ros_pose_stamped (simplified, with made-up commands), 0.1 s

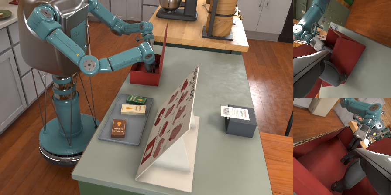R 573 -33 18, 19 4 -98, -7 100 2, 72, tips 12 4 125, 22 91 126, 4 92 125. L 561 114 24, 45 3 -89, -6 100 0, 7, tips 15 -37 122, 21 -60 124, 5 -60 125. Base. Camera 796 -1318 739, -15 82 -56, 98 21 4
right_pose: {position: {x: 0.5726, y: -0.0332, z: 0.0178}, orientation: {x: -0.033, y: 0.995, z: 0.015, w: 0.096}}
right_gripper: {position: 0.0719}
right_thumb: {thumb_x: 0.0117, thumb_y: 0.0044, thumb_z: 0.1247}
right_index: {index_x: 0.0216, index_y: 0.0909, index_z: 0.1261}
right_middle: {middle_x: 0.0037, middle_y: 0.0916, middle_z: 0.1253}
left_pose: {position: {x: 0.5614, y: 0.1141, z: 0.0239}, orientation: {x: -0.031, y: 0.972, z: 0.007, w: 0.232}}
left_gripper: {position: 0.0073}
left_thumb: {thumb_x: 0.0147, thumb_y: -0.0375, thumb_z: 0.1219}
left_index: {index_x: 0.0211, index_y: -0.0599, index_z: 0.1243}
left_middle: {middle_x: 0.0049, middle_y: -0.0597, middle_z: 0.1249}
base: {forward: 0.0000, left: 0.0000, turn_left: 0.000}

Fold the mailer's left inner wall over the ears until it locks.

right_pose: {position: {x: 0.5714, y: -0.0364, z: 0.0038}, orientation: {x: -0.029, y: 0.996, z: 0.011, w: 0.089}}
right_gripper: {position: 0.0755}
right_thumb: {thumb_x: 0.0228, thumb_y: 0.0004, thumb_z: 0.1246}
right_index: {index_x: 0.0208, index_y: 0.0903, index_z: 0.1261}
right_middle: {middle_x: 0.0038, middle_y: 0.0911, middle_z: 0.1253}
left_pose: {position: {x: 0.5627, y: 0.1137, z: 0.0220}, orientation: {x: -0.031, y: 0.972, z: 0.007, w: 0.231}}
left_gripper: {position: 0.0000}
left_thumb: {thumb_x: 0.0181, thumb_y: -0.0587, thumb_z: 0.1129}
left_index: {index_x: 0.0202, index_y: -0.0441, index_z: 0.1178}
left_middle: {middle_x: 0.0041, middle_y: -0.0496, middle_z: 0.1207}
